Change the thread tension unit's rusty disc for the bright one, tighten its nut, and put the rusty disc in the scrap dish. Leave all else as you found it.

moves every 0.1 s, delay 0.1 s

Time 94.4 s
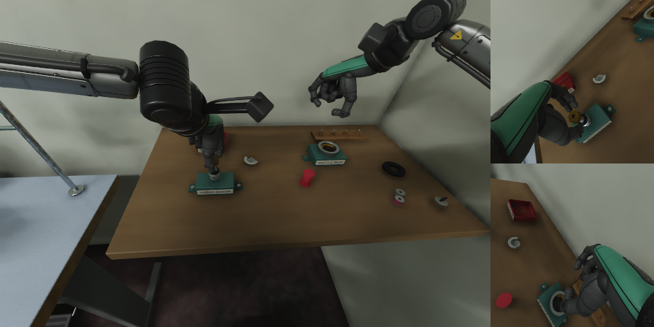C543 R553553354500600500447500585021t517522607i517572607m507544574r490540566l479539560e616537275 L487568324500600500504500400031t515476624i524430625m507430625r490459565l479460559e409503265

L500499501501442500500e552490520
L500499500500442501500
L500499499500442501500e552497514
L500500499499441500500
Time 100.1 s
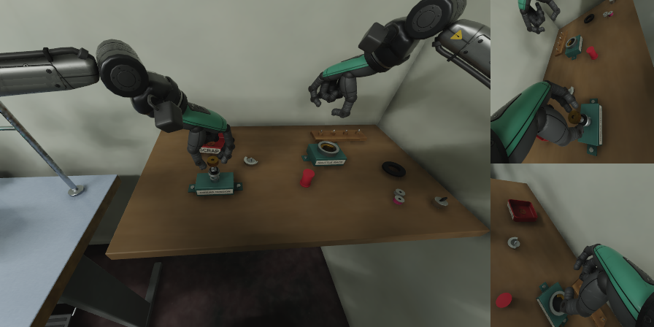C543 R553553354500600500447500585021t517522607i517572607m507544574r490540566l479539560e616537275 L487568324500600500424500435031t515477624i524431625m506430625r490460563l479461557e398516262

L501499501500451500500r500500502l500500502e520475507
L501499501500448500500r500500502
L500499501501444500500e539478518
L500498501501442500500
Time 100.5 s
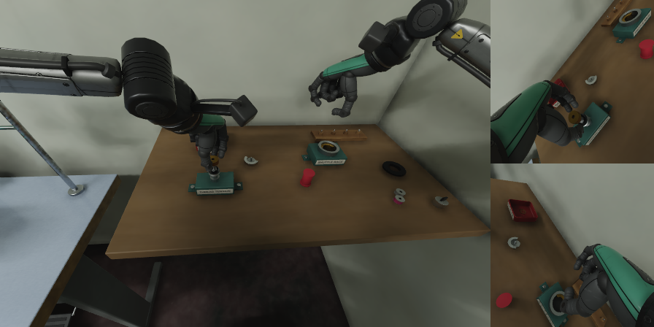C543 R553553354500600500447500585021t517522607i517572607m507544574r490540566l479539560e616537275 L487568324500600499484499401031t515477624i524430625m507430625r490460565l478461560e406506264

L500498501501442500500e552486521
L501500500500442501500e556487518
L500500500500442501500e555492515
L500500499500441500500
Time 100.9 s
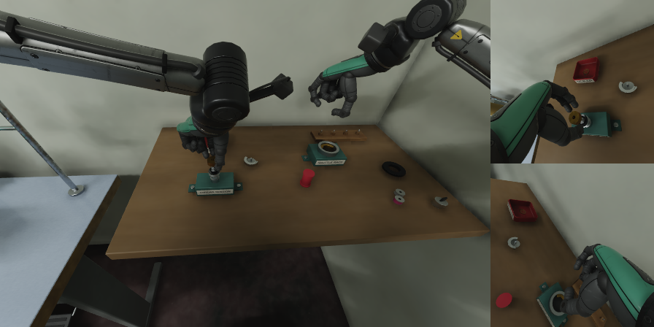C543 R553553354500600500447500585021t517522607i517572607m507544574r490540566l479539560e616537275 L487568325501600501562500421031t515477624i524430625m507430625r490460566l478461560e426500272

L500499499500441500500
L500500499499442500500
L500500499499444500500
L500500499500461500500
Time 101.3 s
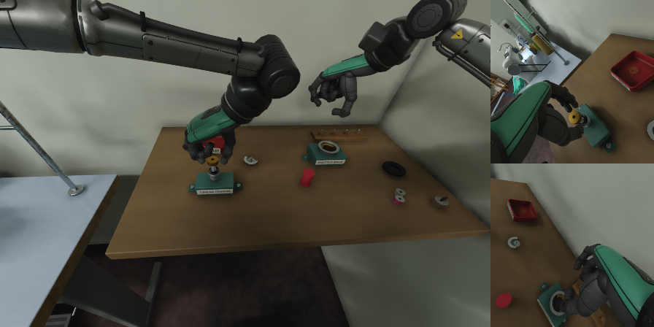C543 R553553354500600500447500585021t517522607i517572607m507544574r490540566l479539560e616537275 L487567325500600501600500494031t515477624i524430625m507430625r490460566l478461560e443504278

L500500499500484500500
L500499499500497500500
hold
Lt500498500i500502500m500501500
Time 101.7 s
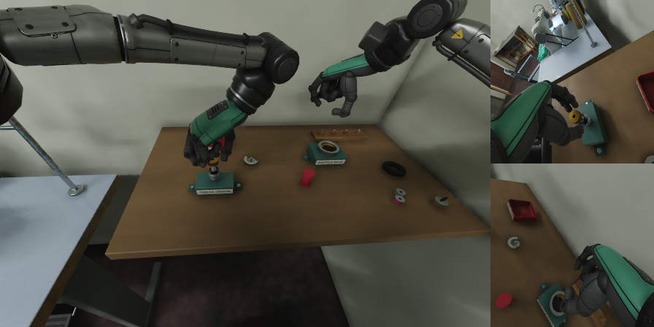C543 R553553354500600500447500585021t517522607i517572607m507544574r490540566l479539560e616537275 L487567325500600500596500529031t515477624i524430625m507430625r490460566l478461560e447508280

Lt500495500i500505500m500505500
L500500500500501500500
Lt500495500i500505500m500505500
L499500500500501500500t500496500i500505500m500505500
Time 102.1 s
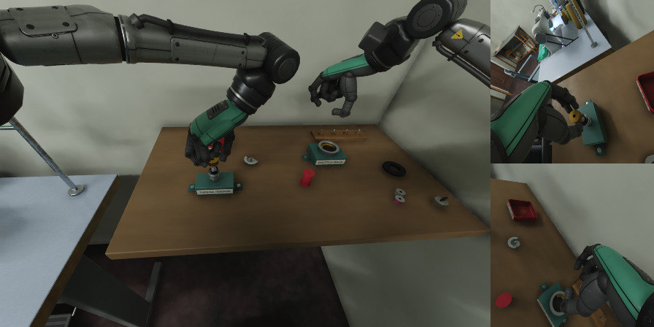C543 R553553354500600500447500585021t517522607i517572607m507544574r490540566l479539560e616537274 L487567324500600500596500528024t515473624i524434625m507434625r490460566l478461560e447508280

Lt500496500i500505500m499500500
L500500500500502500500t500501500i500506500
L501500500500519500500t500495499i499503499m500503499l501500499e496486494
L501500500500541500500t501487496i498506497m500508497r500500497l501500497
